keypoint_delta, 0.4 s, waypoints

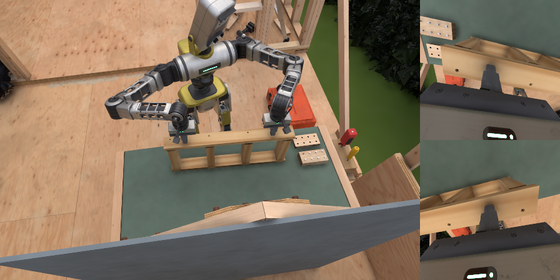R -155 1040 636, 1 100 -2, -100 1 -7, 0. L 245 1038 667, 0 100 -2, -100 0 -8, 0. Base. Camera 1317, -3 85 52, 100 4 0

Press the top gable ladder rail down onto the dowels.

R502533498501501503492500503 L500534497500500504500500504 B500500500
